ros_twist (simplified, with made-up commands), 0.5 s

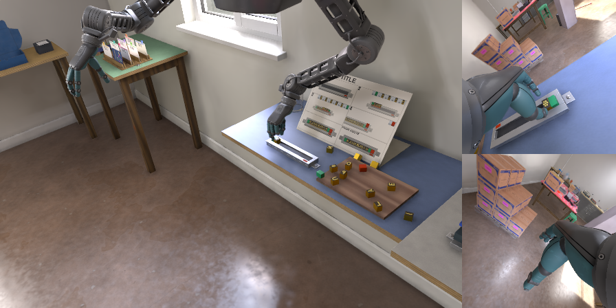R 583 -254 430, 0 0 -100, 100 0 0, 96, tips 15 -12 123, 21 106 124, 4 106 125, -13 107 122. L 30 85 47, 0 0 -100, -99 15 0, 19, tips 15 -23 124, 15 -71 126, 6 -43 73, -10 -40 65. Base. Camera 1063 957 891, -54 -63 -56, -68 72 -14

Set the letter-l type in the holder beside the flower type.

right_twist: {linear: {x: 0.000, y: 0.000, z: 0.000}, angular: {x: 0.00, y: 0.00, z: 0.00}}
right_gripper: {position: 0.096}
right_thumb: {thumb_x: 0.000, thumb_y: 0.000, thumb_z: 0.000}
right_index: {index_x: 0.000, index_y: 0.000, index_z: 0.000}
right_middle: {middle_x: 0.000, middle_y: 0.000, middle_z: 0.000}
right_ring: {ring_x: 0.000, ring_y: 0.000, ring_z: 0.000}
left_twist: {linear: {x: 0.055, y: 0.217, z: 0.020}, angular: {x: 0.00, y: 0.01, z: 0.46}}
left_gripper: {position: 0.020}
left_thumb: {thumb_x: 0.000, thumb_y: 0.000, thumb_z: 0.000}
left_index: {index_x: 0.000, index_y: 0.000, index_z: 0.000}
left_middle: {middle_x: 0.000, middle_y: 0.000, middle_z: 0.002}
left_ring: {ring_x: 0.000, ring_y: 0.000, ring_z: 0.000}
cmd_vel: {linear: {x: 0.000, y: 0.000}, angular: {z: 0.000}}
